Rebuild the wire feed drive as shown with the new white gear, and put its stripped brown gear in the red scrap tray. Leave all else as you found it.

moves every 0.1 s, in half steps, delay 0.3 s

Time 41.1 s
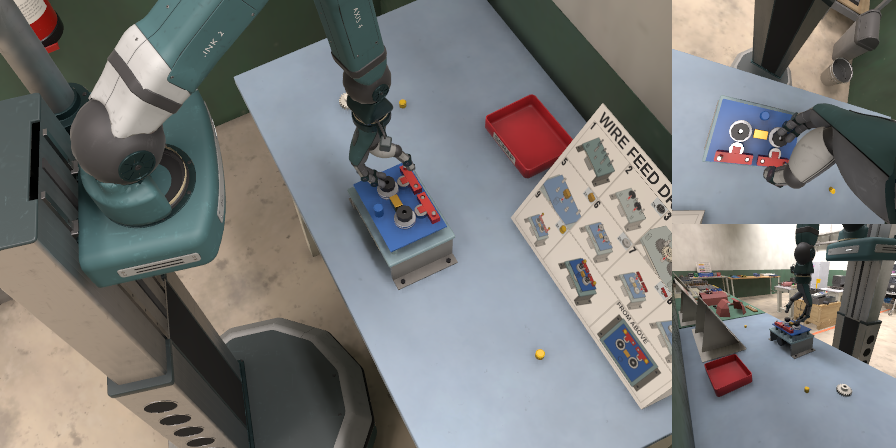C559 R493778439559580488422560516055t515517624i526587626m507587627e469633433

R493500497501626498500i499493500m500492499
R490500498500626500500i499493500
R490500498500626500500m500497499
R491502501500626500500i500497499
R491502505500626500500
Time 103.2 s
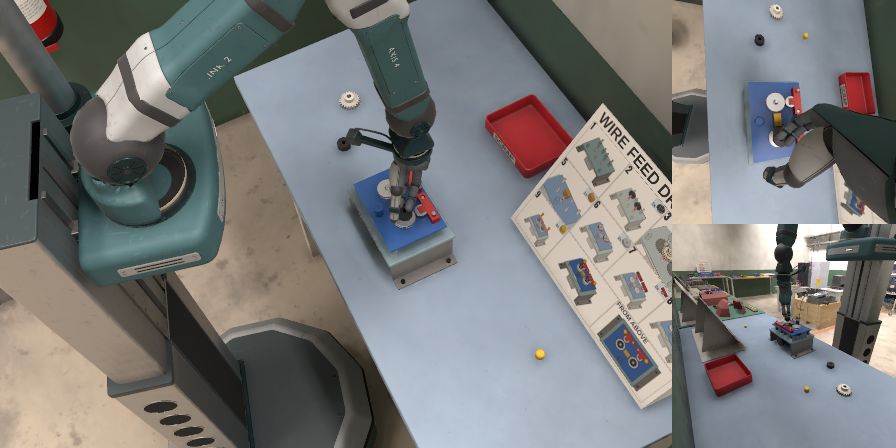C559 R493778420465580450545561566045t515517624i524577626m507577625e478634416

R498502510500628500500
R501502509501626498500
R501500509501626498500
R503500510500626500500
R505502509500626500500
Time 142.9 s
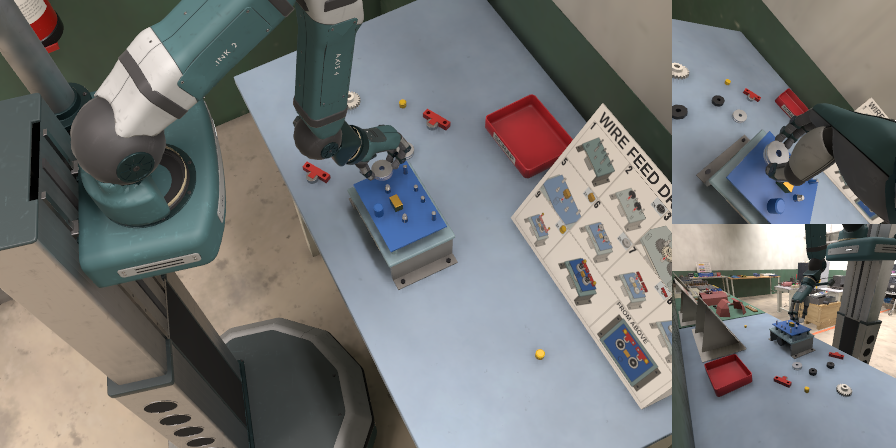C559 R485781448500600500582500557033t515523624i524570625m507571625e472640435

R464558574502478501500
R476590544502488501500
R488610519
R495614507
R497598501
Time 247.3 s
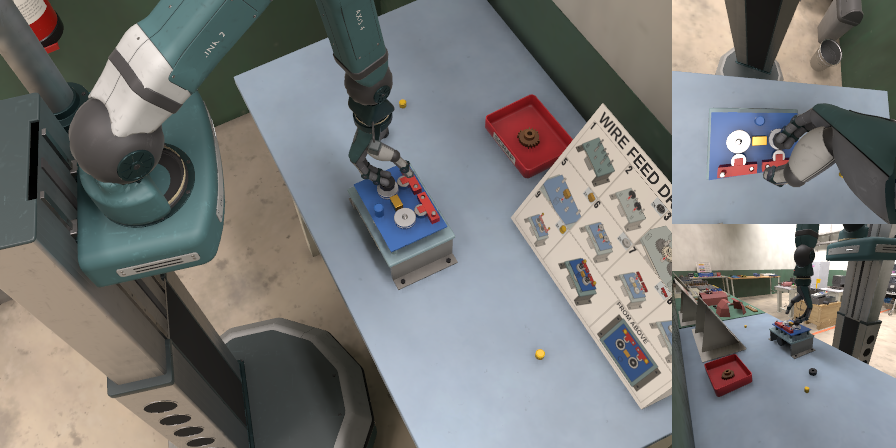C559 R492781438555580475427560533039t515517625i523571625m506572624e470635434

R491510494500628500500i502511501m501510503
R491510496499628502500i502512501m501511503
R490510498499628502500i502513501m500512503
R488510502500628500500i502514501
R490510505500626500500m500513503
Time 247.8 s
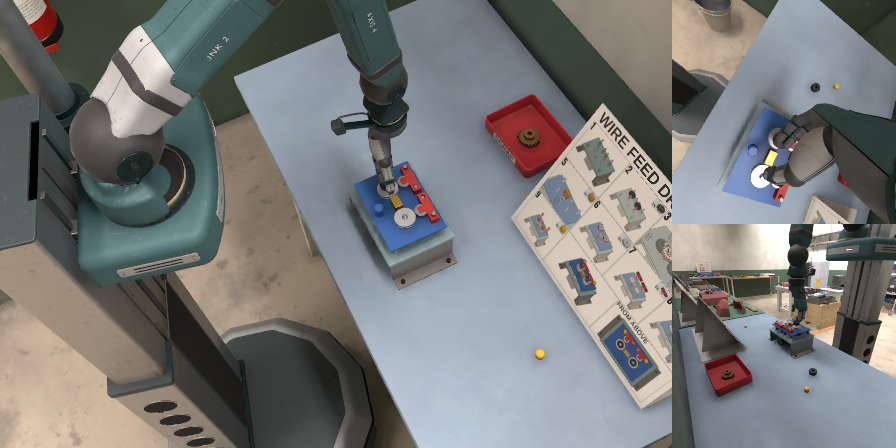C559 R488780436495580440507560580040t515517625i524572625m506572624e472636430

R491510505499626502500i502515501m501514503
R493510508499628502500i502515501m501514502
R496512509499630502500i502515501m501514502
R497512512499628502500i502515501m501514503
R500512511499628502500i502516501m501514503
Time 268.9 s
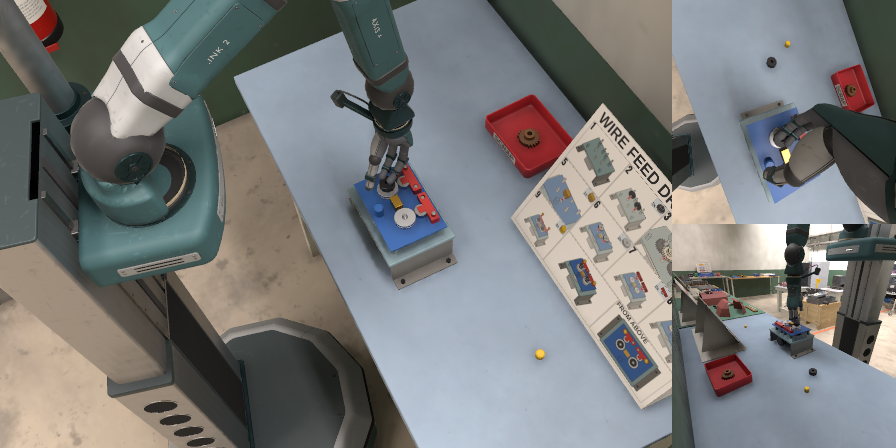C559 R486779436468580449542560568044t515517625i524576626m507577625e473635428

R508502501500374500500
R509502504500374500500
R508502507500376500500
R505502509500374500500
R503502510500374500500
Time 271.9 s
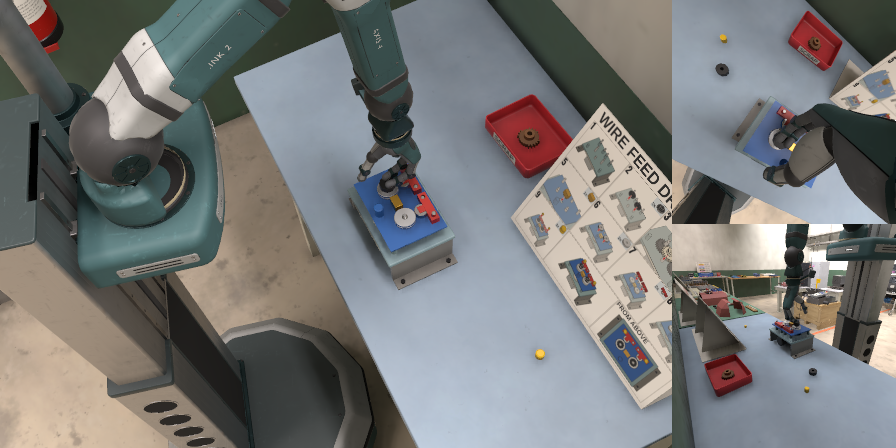C559 R484781440441581498581559503042t515517625i523573626m506574625e474636426

R505514510499628502500i503517500m501515503
R505514509499628502500i503517500
R505516509499628502500
R505518509499628502500
R506518507499628502500
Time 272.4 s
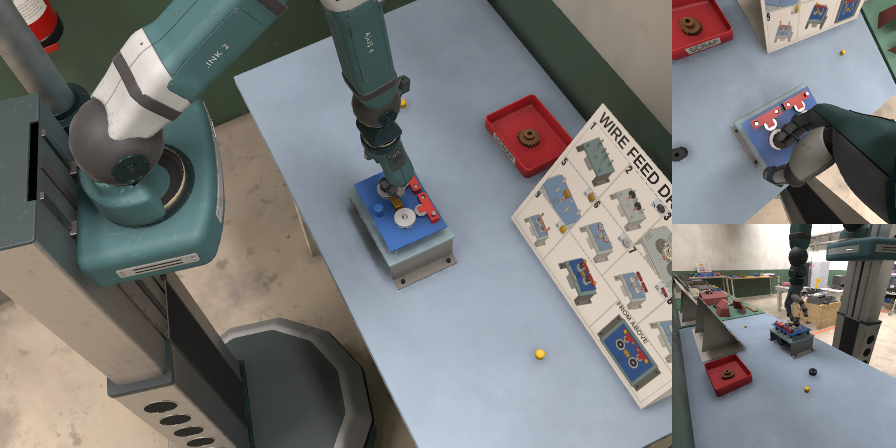C559 R487781443472580553538560430045t515517625i524576625m506577625e473635427

R505516504500620500500
R502506505500580500500
R500494506501526498500m499511502
R495494507506464491500i501512500m499509502
R490498505508418480500i500507500m499505501
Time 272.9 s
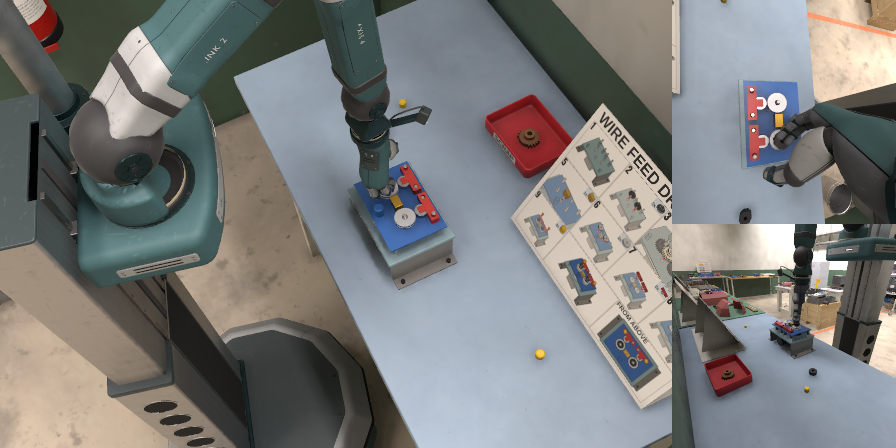C559 R491780443526580554465560428046t515517625i525578625m508578626e472634430

R490502503508396473500i500503500m499501500
R491504505503390471500i500499500m500499499
R491506505498390467500i500497500m500499499
R490506505494392465500i500495500m500498499
R489506500489392463500i499492500m500499500
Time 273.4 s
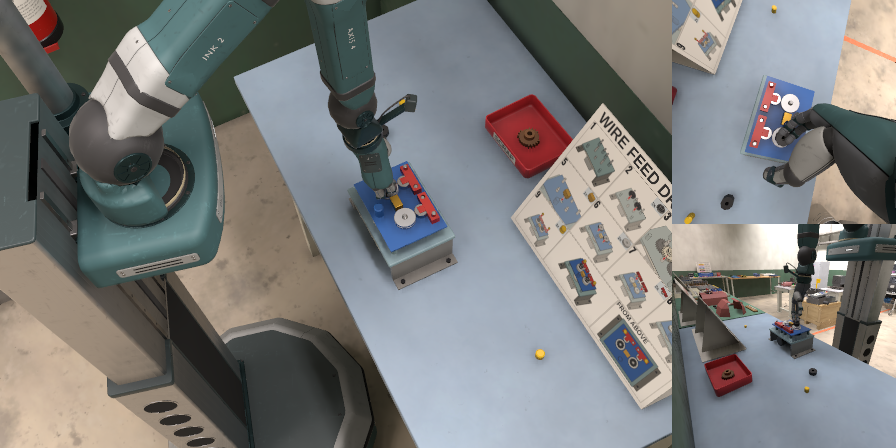C559 R488779445501576565520564426053t515517625i525587626m506583627e472633428

R492506499485394462500i499493500m501497500
R494506498480396458500i499495500m501497500
R496506499476398456500m500497499
R497508497473400455500
R497508497468402455500
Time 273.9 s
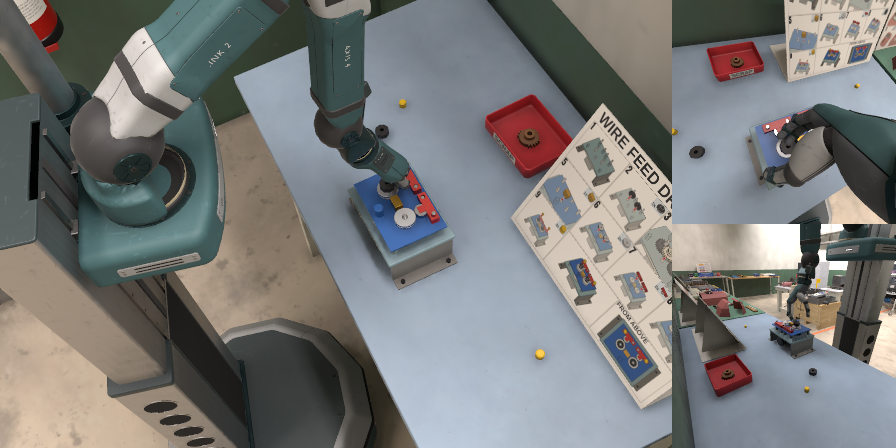C559 R485781444473587541589539476046t515517625i524578626m507579626e474637428

R501508496467404453500
R503506497463406451500
R505506498460408448500
R504506500461414450500
R503504499475446466500
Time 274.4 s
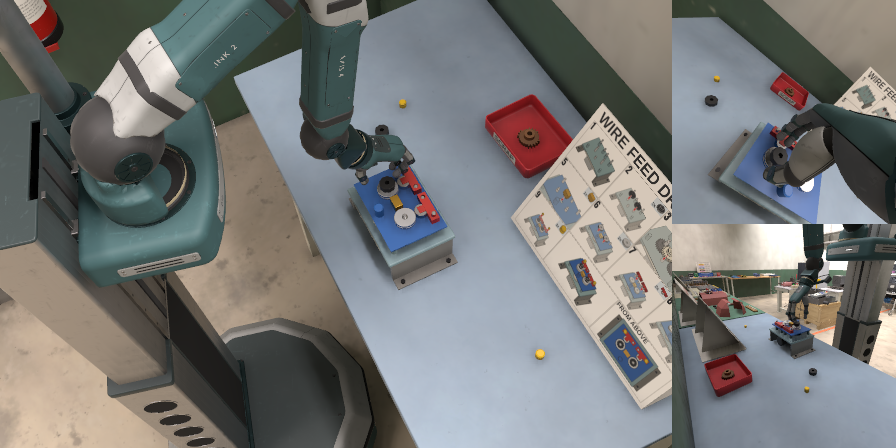C559 R486783441496600497586505551045t515517625i524577626m506577625e475641430

hold
R500500500499496497500
hold
hold
R500510500
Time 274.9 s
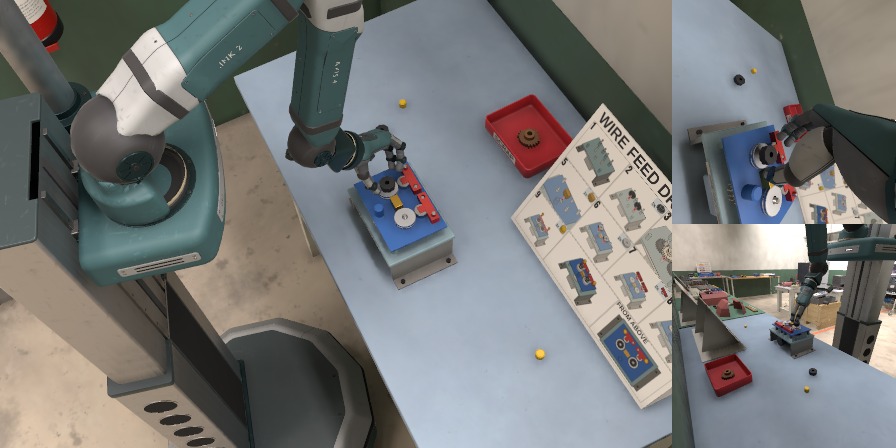C559 R488783440524595482559500581045t515517625i524577626m506577625e476645433

R500520500
R500526500
R500524500
R498516499
hold
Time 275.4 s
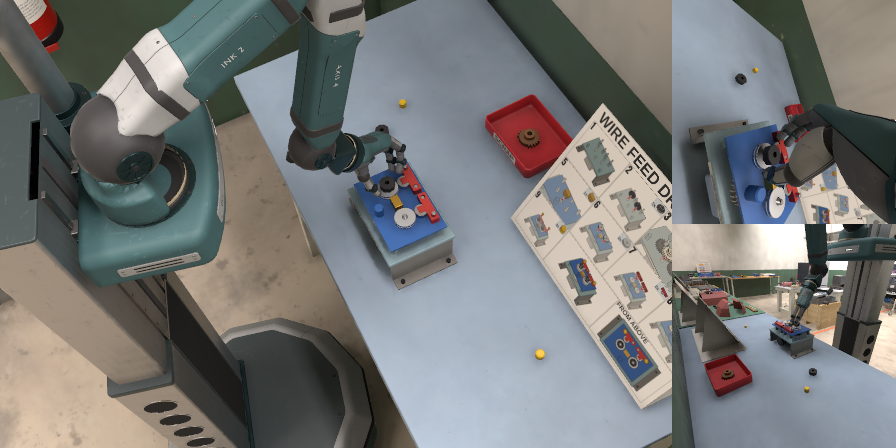C559 R488786440524595482559500581045t515517625i524577626m506577625e476647434

hold
Rt500505500i500494500m500495500
hold
Rt500505500i500494500m500495500
Rt500505500i500494500m500495500
Rt500505500i500494500m500495500
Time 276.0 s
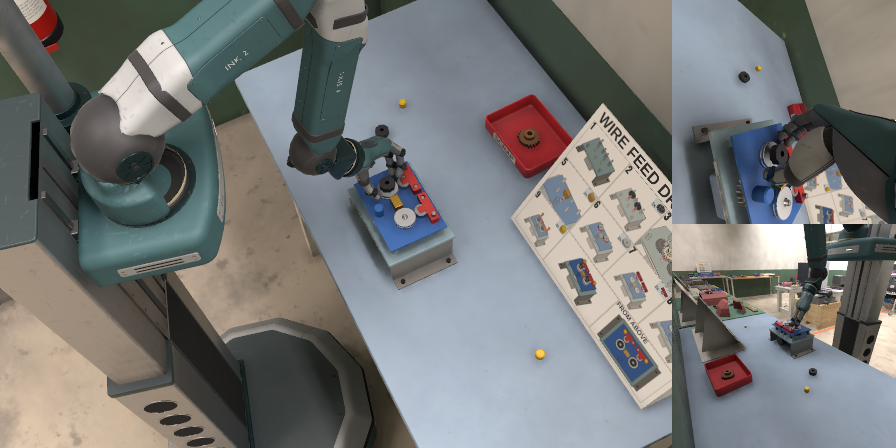C559 R488789440524595482559500581040t515519625i524574626m506574625e477651434

Rt500506500i500494500m500495500
Rt500506500i500494500m500495500
Rt500501499i500499499m500498500
R501500498t501514496i499492498m500495498
Rt503527490i498486495m500489495
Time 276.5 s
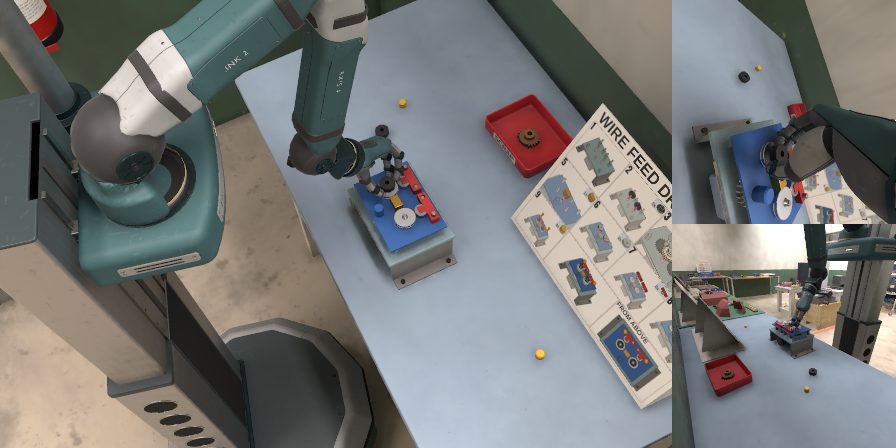C559 R488789440524595482559500581025t515526625i524566626m506567625e477651434

Rt504536484i497481493m499484492
Rt503535485i497481493
Ri497480493m499484493
hold
hold
R503500499501504503500
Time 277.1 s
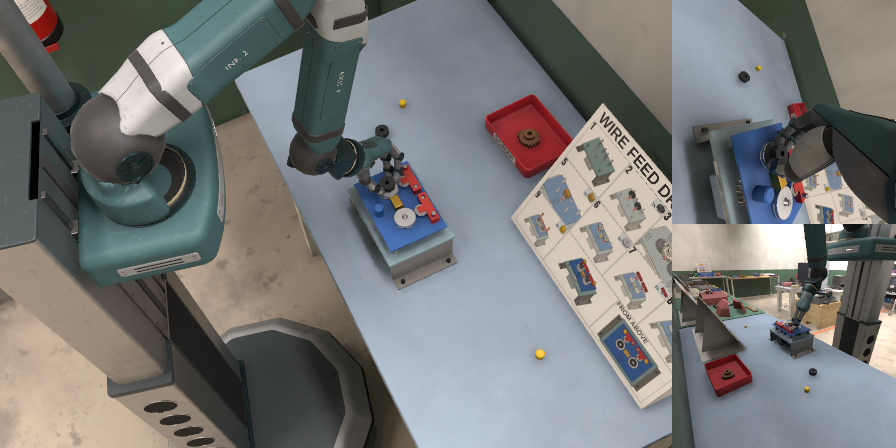C559 R488789440524595482559500581021t516529624i524565626m506565625e478651434

R503498499504508506500
R504498500507516509500
R505498498512522513500
R505498498514528514500
R506498496516530515500
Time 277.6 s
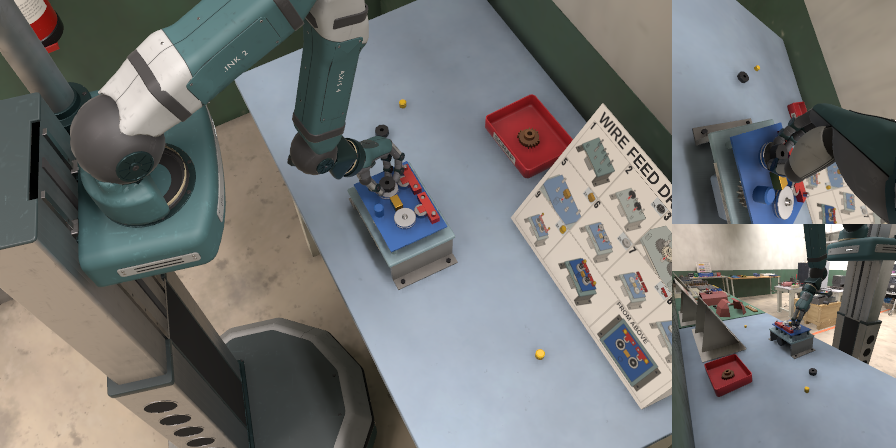C559 R488789440522596483561500579021t515529624i524564626m506565625e477651434

R506498496516532515500
R506498496516532515500
R504498495516532513500t509535485i497483493
R505498493517532511500
R505498493518532509500
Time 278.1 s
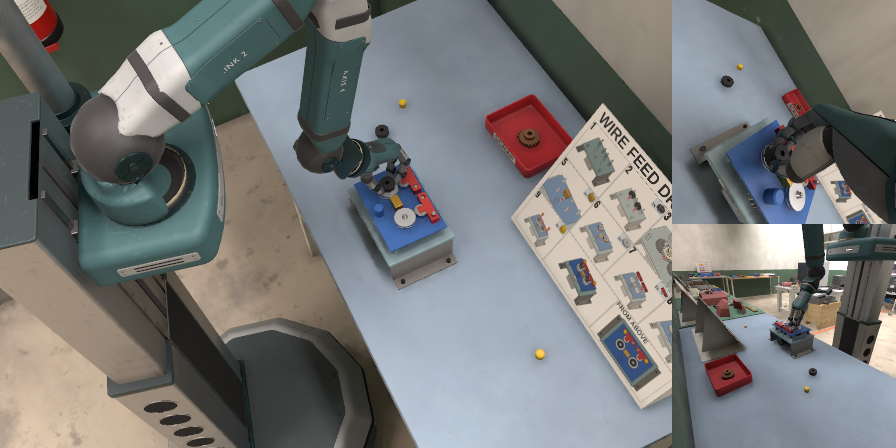C559 R488789440506600492579500561020t511529624i524562625m506565625e478649432

R505498493518532509500t512534485
R503498493520532508500
R503500493520532508500
R503500493521532506500t514534485i495483493m499483493
R503500493521530506500
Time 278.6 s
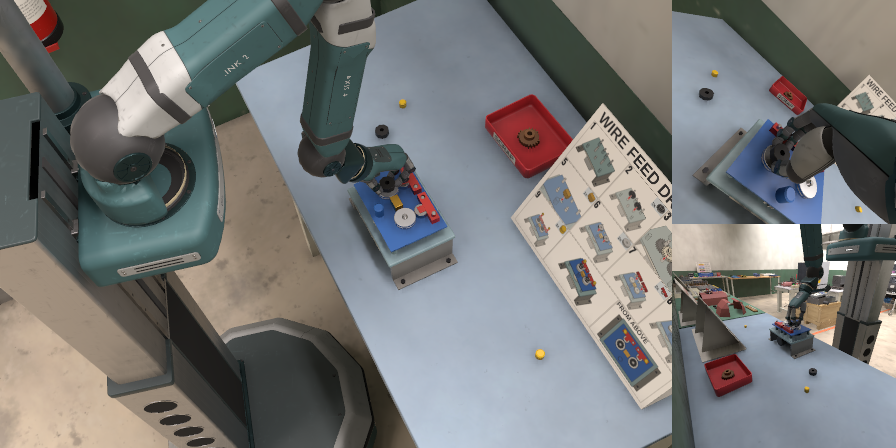C559 R488789440497600506592500540019t509529624i525562625m506566624e479650430

R501500492522530504500
R501500492520528504500t515535485
R501500492516522502500
R501500492512514503500t518535484
hold
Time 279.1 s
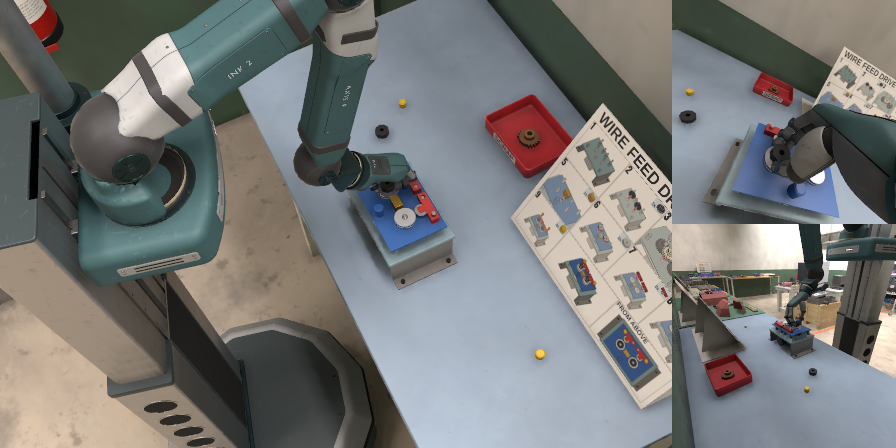C559 R488789440497596527599500513019t508530623i524562625m505566624e482654429

hold
R500500494502504501500
Rt520535484i496481492
hold
hold
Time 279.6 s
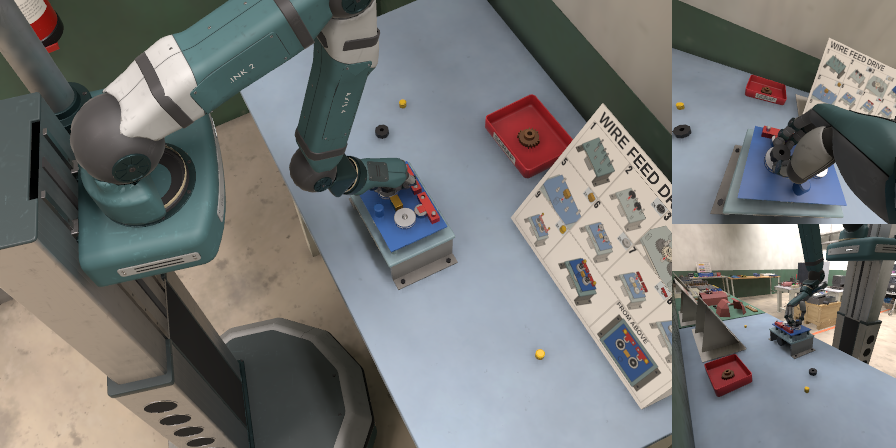C559 R488788440498594533600500506019t508530623i524562625m505566624e482655429

Rt512518495i498490497m500491497
Rt499500500i501500500m500499500
Rt500498500i500502500m500502500
Rt500496500i499504500m500504500
Rt503489500i499511499m500510500
Rt506487500i500514499m500511500
R500500500t506492500i500510499m501505500
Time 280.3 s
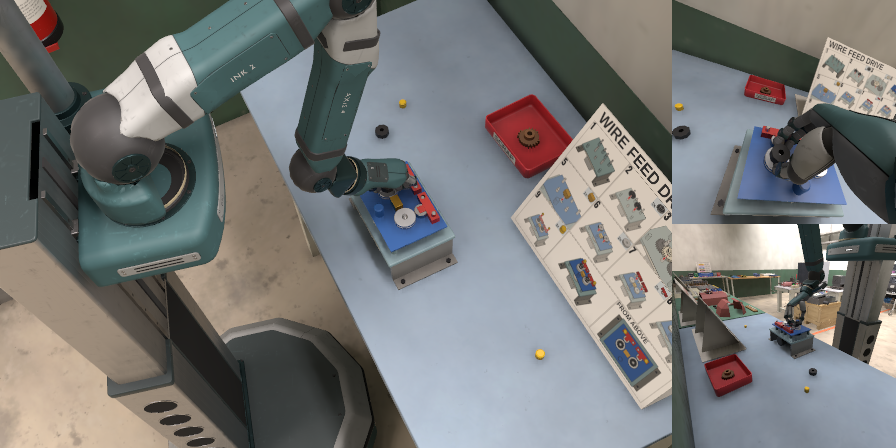C559 R488788440498594533600500505025t507527623i525566626m505569625e482655428

Rt505498501i499503500m501500500
hold
hold
R500480500i500499500
R499462502500498500500
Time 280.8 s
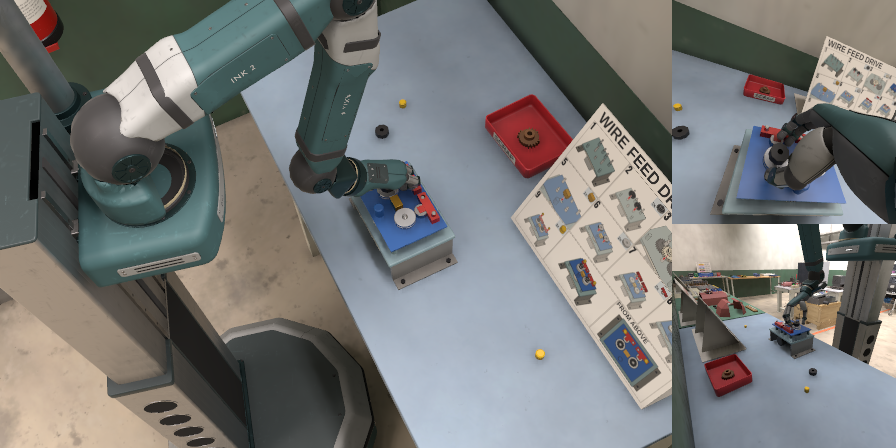C559 R488789440498594534600501504046t514517624i524578625m506577625e482655428

R498460516496490499500
R497470535493482497500
R497484557491472496500
R496494569489466496500
R494498575487464495500
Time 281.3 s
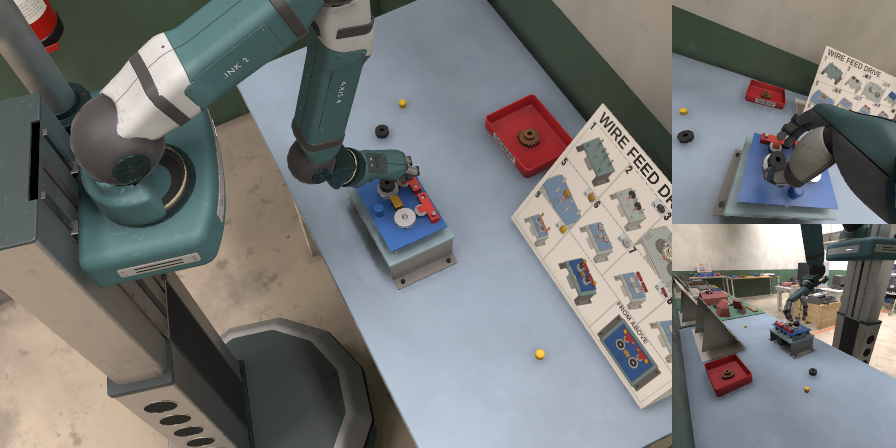C559 R488782443497595531599500511044t514517625i524576625m506576625e479647429

R492498576488464493500
R492500576488464493500
R491504578488464493500
R492514576488466493500
R490526574490468494500
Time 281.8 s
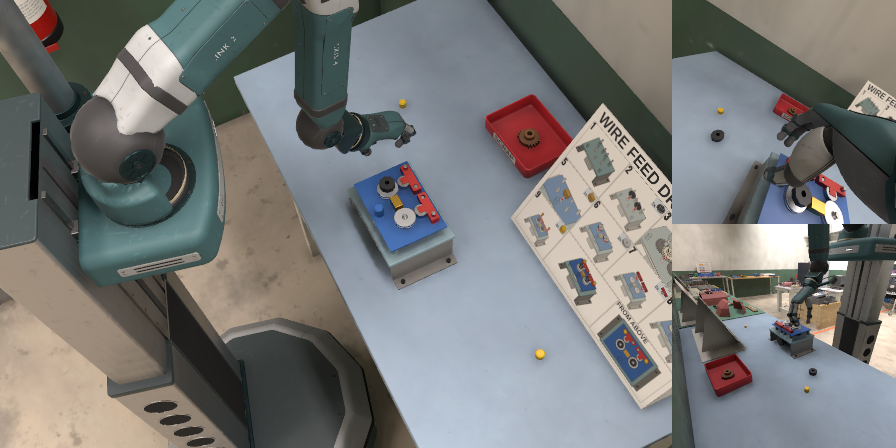C559 R487781458494598520593498538044t514517625i524576625m506576625e472643437

R492540570490470492500
R492550565492472493500
R492554564492474493500
R491556561492474493500
R491558555494478493500
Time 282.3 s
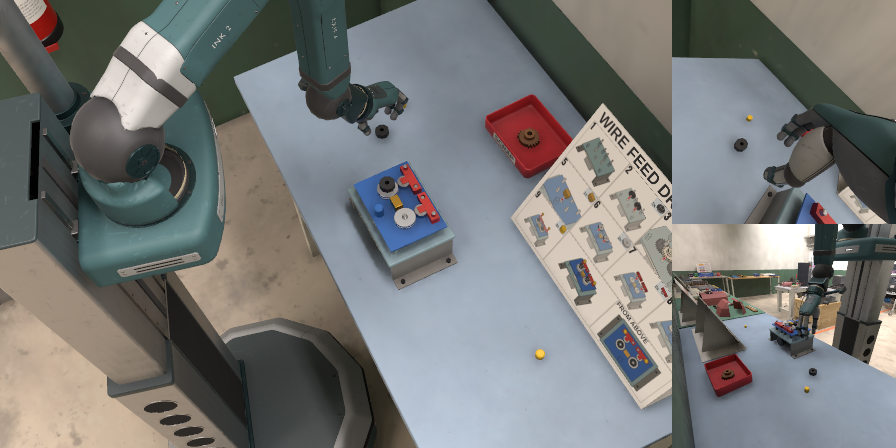C559 R486788476496600508578498563044t514517625i524576625m506576625e465647447

R493558545495482496500
R496548526497490497500
R497534512
R499518502500498500500
hold
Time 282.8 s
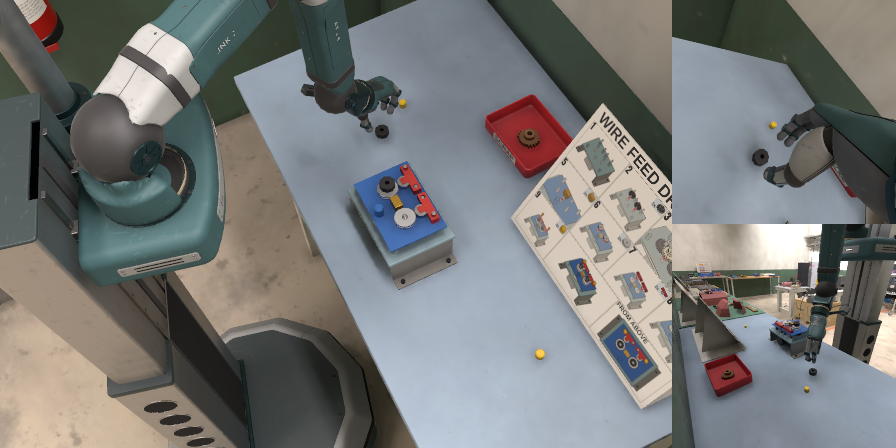C559 R485803490500600501564499577044t514517625i524576625m506576625e462663456

hold
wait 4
R502506501
R503514503501500498500
R505526504
R506536507
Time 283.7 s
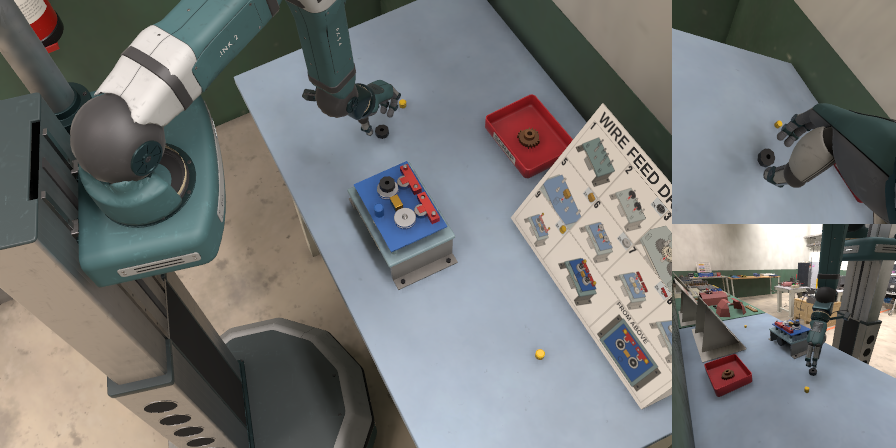C559 R484806490501600501563499577044t514517625i524576625m506576625e462666457

R505540504
R502540501
R500526500
R500510500
hold
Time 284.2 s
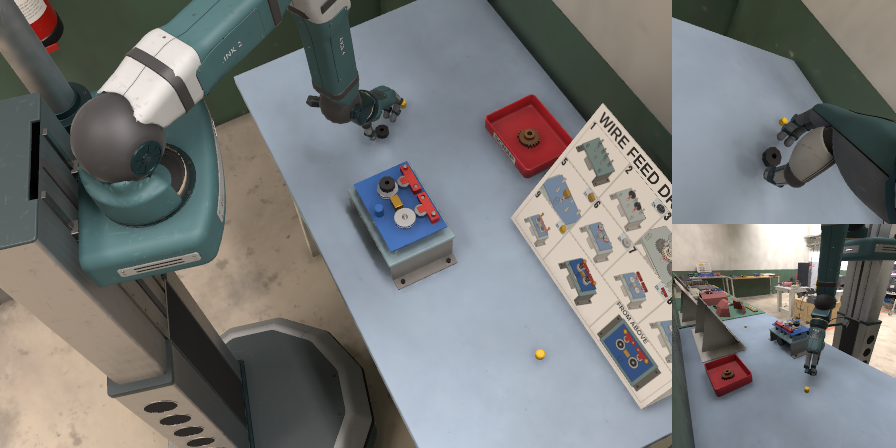C559 R486813491501600501563498578044t514517625i524576625m506576625e463673457

Rt501505500i500496500m500496500
hold
Rt500505500i500496500m500496500
Rt500505500i500496500m500496500
Rt500504500i500496500m500496500
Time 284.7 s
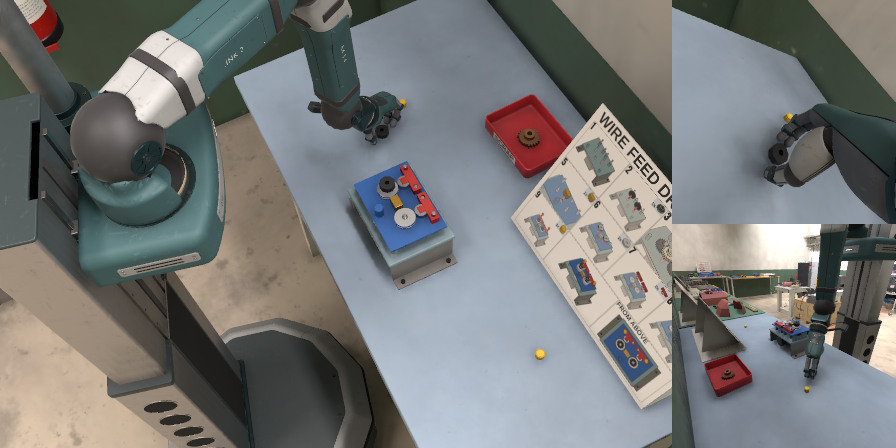C559 R486816491501600501563498578040t515519625i524574625m506574625e463676457

Rt500505499i500496500m500496500
Rt500505499i500496500m500496500
Rt500504500i500496500m500496500
Rt500498500i500501500m500501500
Rt500504499i500499499m500499499
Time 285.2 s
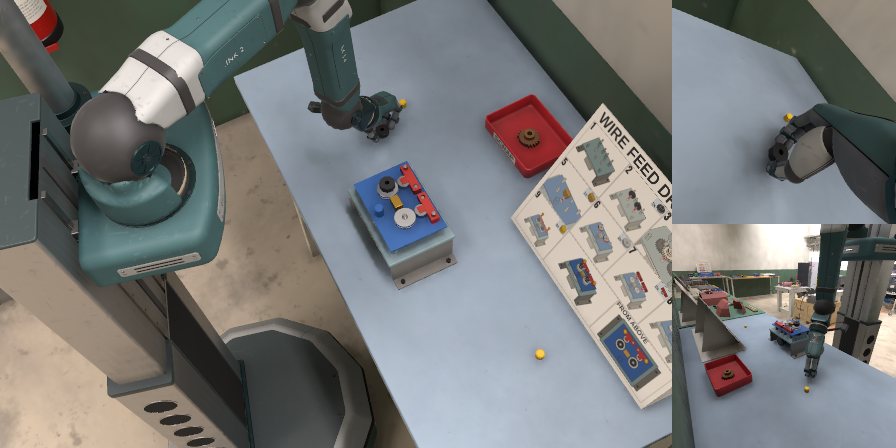C559 R486816491501600501563498578027t515526624i524568625m506568625e463676457

Rt501509498i500497499m500497499
Rt501512497i499494499m500494498
hold
Rt501511497i499493498m500494498
hold
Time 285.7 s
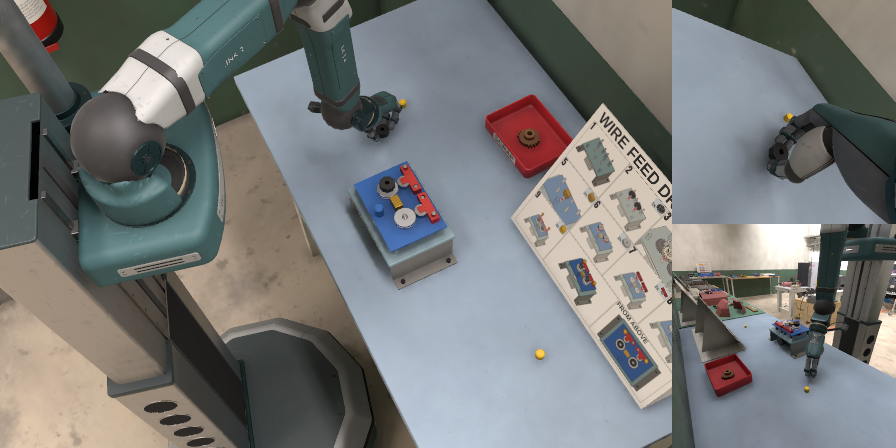C559 R486816491501600501563498578024t515528624i524567625m506567625e463676457

hold
R500488500i499494499
R499472497
R501444486500502500500
R505420470500506500500
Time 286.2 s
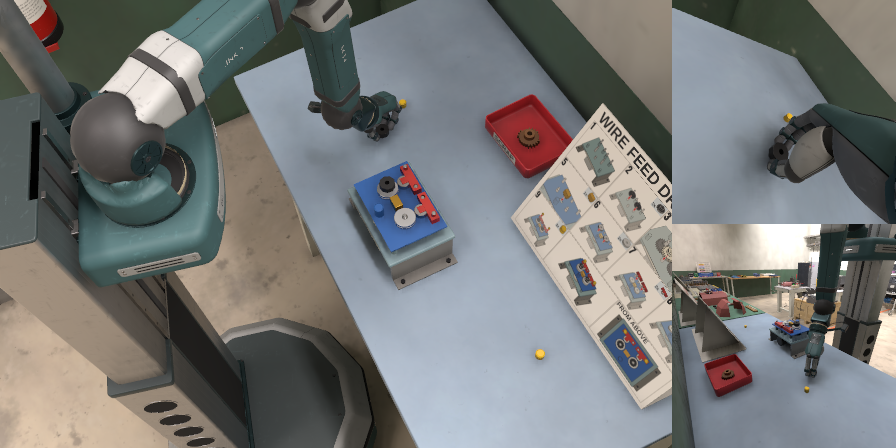C559 R486816491501600501563498578023t515528624i524566625m506566625e463676457

R508406452500510500500
R510404435500512500500
R512408425499514502500
R513414417499516502500
R516434405499520502500
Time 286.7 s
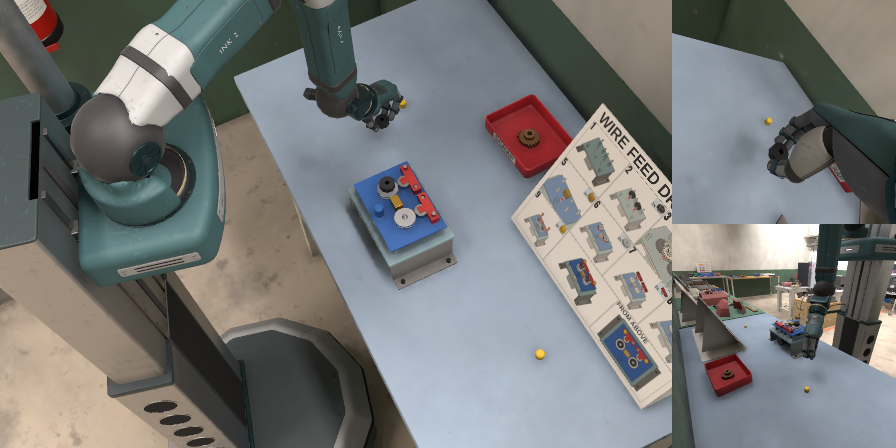C559 R487798484501600502567498575023t515528624i524567625m506566625e464661454

R519456391500522500500
R521480381498526499500
R522494380498528499500
R520500377499532502500
R520502377499532502500
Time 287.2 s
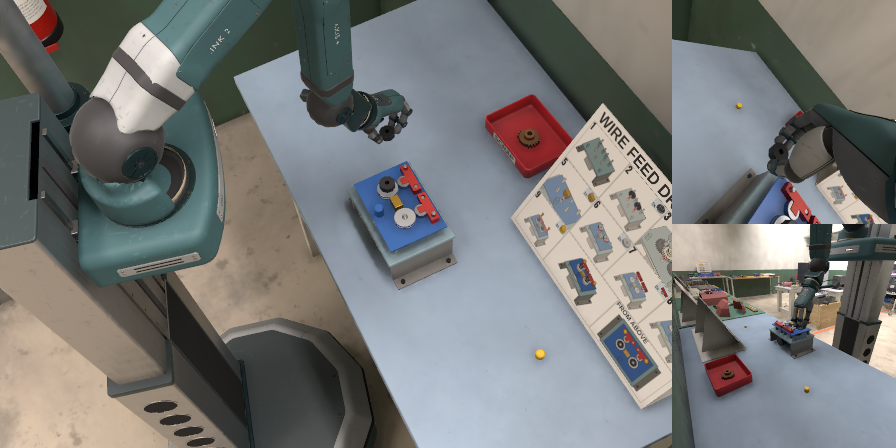C559 R490781461502600502578497562023t515528624i524567625m506566625e468642441

R522502380498532499500
R520506388498530499500
R514518420498522499500
R507528455500512500500
R505522483
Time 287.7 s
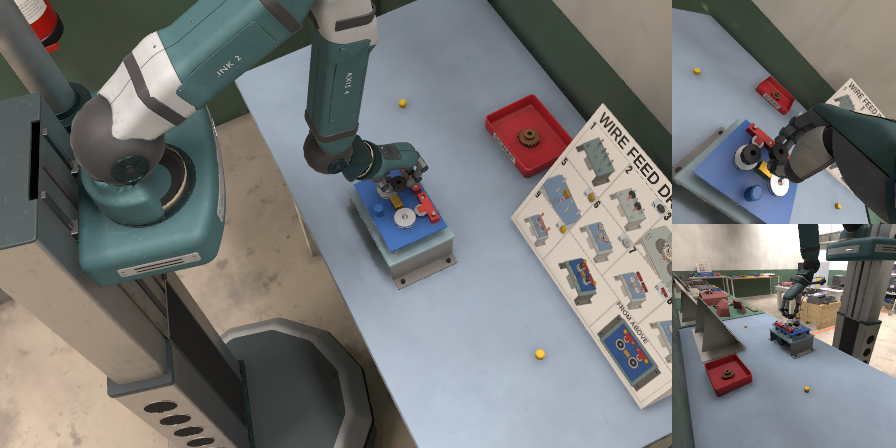C559 R495781429502600501593498536023t515528624i524567625m506566625e481642420

R501510492500502500500
R501500496
hold
hold
hold
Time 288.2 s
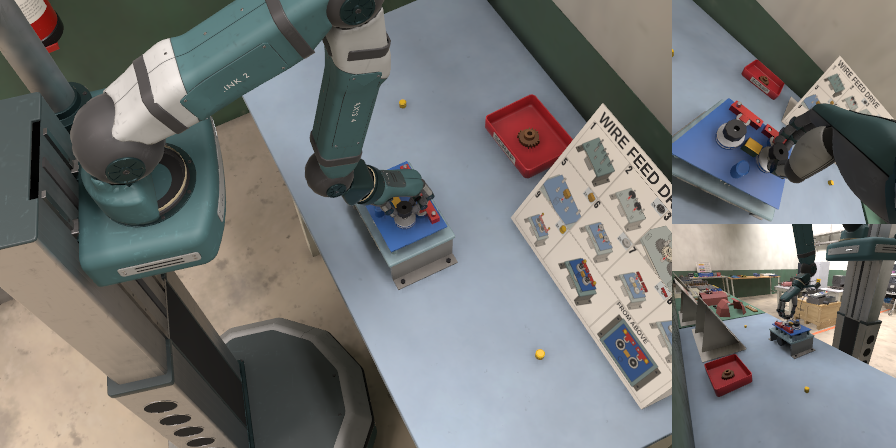C559 R495785424502600501595498531023t515528624i524567625m506566625e484646416

R500502500
R498506499
R498510499
R500514500
R500510500
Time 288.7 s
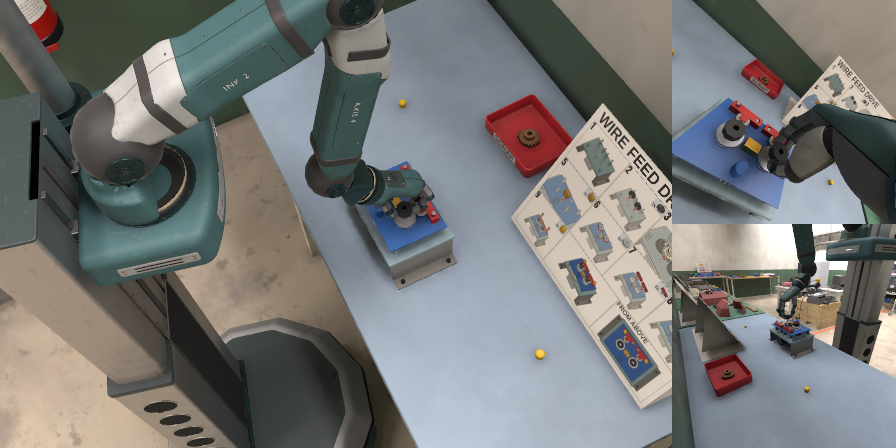C559 R495785423502600501595498531023t515528624i524567625m506566625e484647416

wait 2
Rt500508498i500495499m500496499
Rt500503500i500498500m500499500
Rt500499500i500501500m500501500
Rt500497500i499503500m500503500
Rt500495500i500505500m500505500
Rt500491500i500509500m500509500
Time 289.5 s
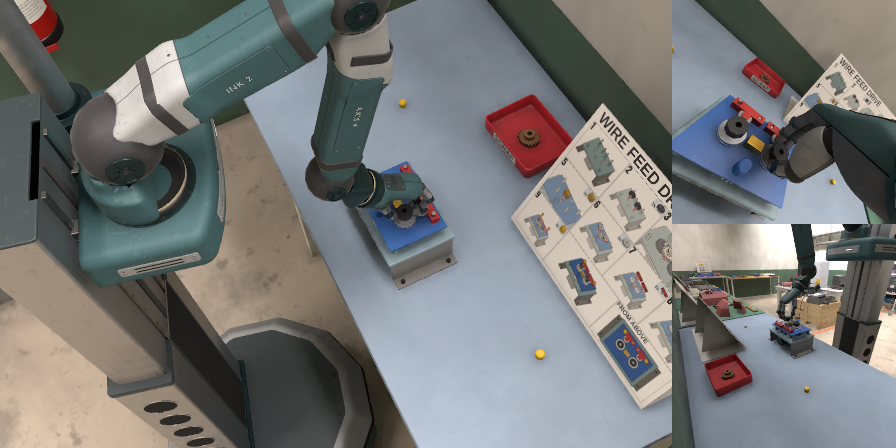C559 R495787423502600501595498531024t515528624i524567625m506567625e485649416

Ri500507500m500507500
Ri500504500m500504500
hold
hold
hold
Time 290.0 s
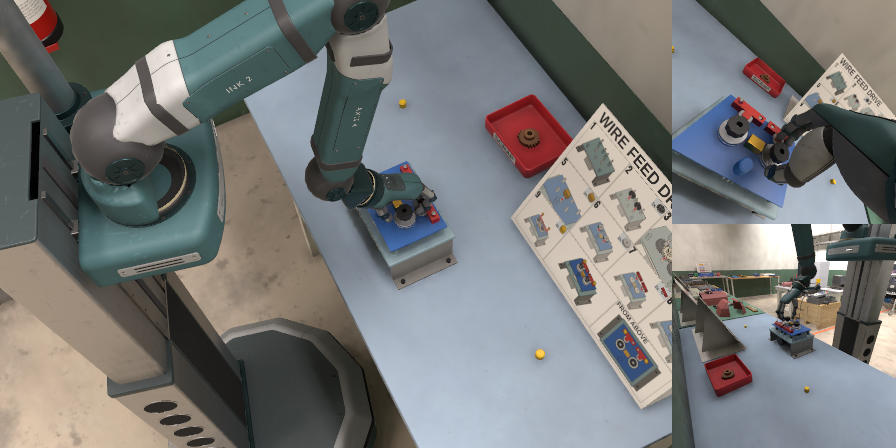C559 R495787423502600501595498531043t515518624i524577625m506577625e485649416

hold
R501490498
R501482498
R500476500
R500476500496494500500
R501482498471464502500
R500488494449430504500
R503490493438410506500
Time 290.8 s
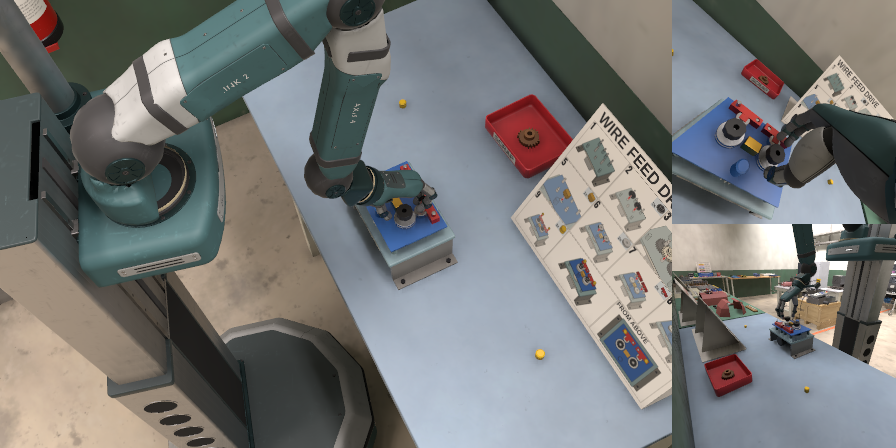C559 R495784423502600501595498531044t515518624i524577626m506577625e484646416

R503490493440404506500
R505490493443402508500
R506492496448400507500
R507492498453398510500
R506494500457396511500
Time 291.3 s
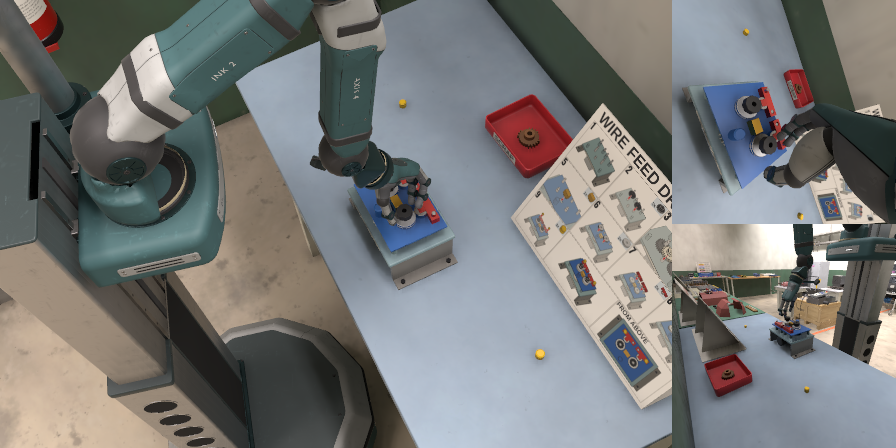C559 R496781420512591461556526579044t515518624i524577626m506577625e478635417

R507494503461394513500
R507498503464392514500
R507500505468392515500
R505502504474390518500
R502502505477390519500
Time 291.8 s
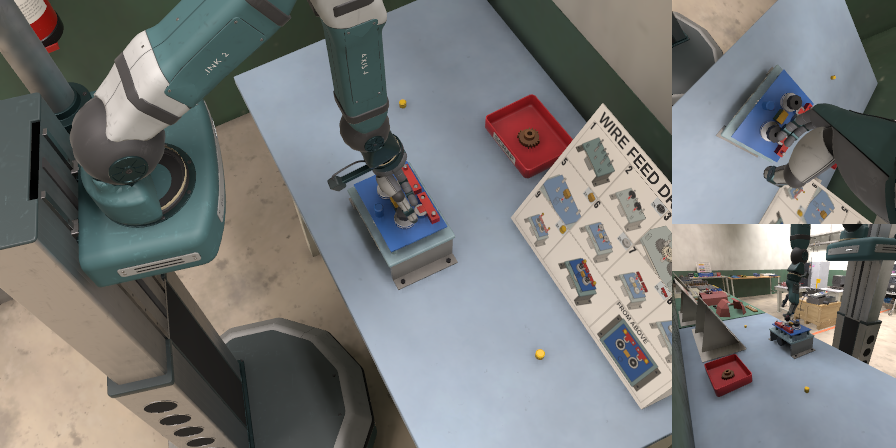C559 R499778420547576455475561575044t515518624i524577626m506577625e475632420

R503502508483398521500
R502502505490434513500
hold
hold
R500500500500500500500
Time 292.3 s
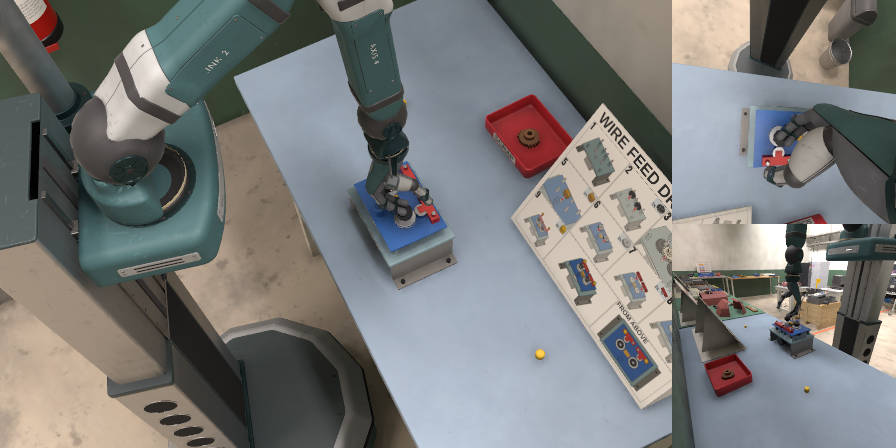C559 R500779423560579493421561510044t515518624i524577626m506577625e476633420

hold
R500500500
R500502500
R500510500
R500518500500510500500
R499516497500550500500i500501500
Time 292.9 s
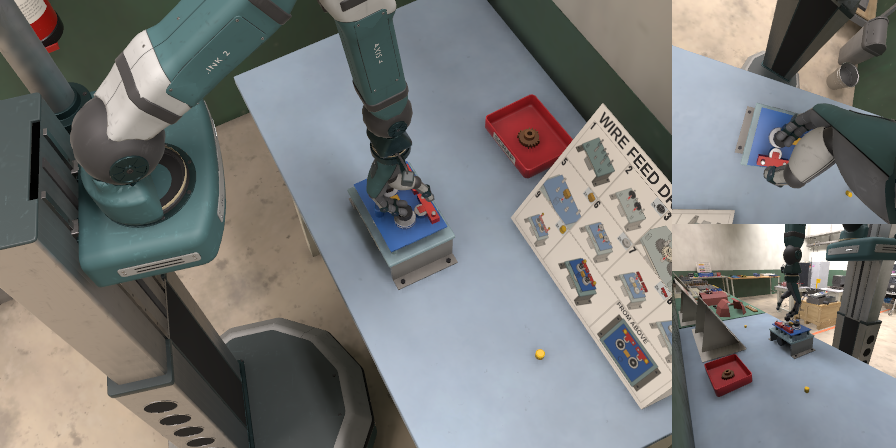C559 R500779423560580496420560506044t515518624i524577626m506577625e476633420

R502512494500594500500
R501510492500620500500i501506501m500505502
R499510491501628498500i501507501m500506503
R497510490501628498500i501508501m500507503
R497510492501628498500i501509501m500508503
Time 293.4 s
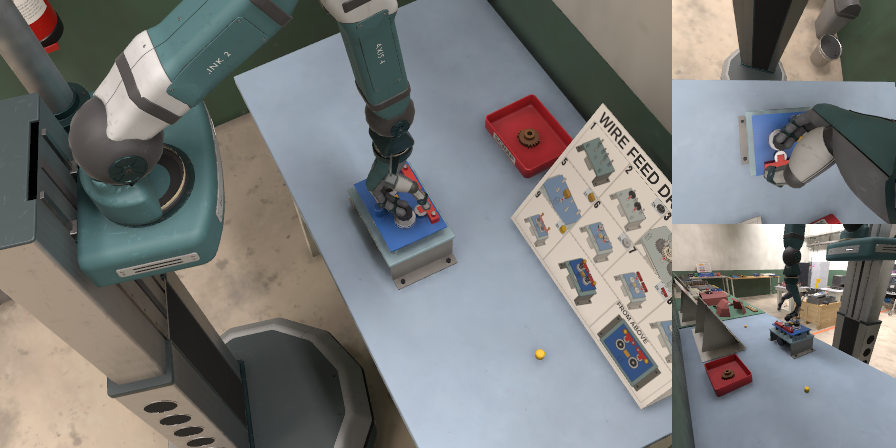C559 R499781421548580465434560546039t515518624i523571624m506572623e477635421

R494510493500628500500i501510501m501509503
R491510494500628500500i501511501m501509503
R491510496500628500500m501510503
R490512498500628500500i501512501m501511503
R491512501499628502500
